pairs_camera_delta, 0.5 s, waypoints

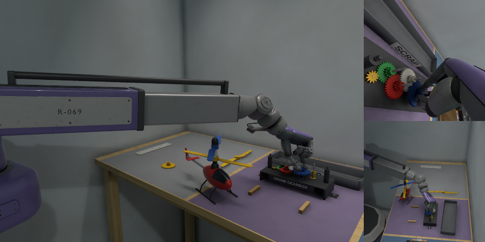R 371 141 815, 19 96 -20, 93 -11 36, 0, tips 16 39 122, 16 63 122, 7 33 72, -8 29 67, -16 31 59. Base. Camera 399, -3 -98 -22

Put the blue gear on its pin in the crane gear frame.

position x=+0 y=-10 z=-2 rotation rx=-0.2 ry=-0.6 rz=+0.3 grip=+11 thumb thumb_x=+0 thumb_y=-13 thumb_z=+0 index index_x=-1 index_y=+9 index_z=+0 middle middle_x=-1 middle_y=+1 middle_z=+9 ring ring_x=-1 ring_y=+1 ring_z=+5 little little_x=-1 little_y=-1 little_z=+4 | base forward=+0 left=+1 turn_left=+0.0
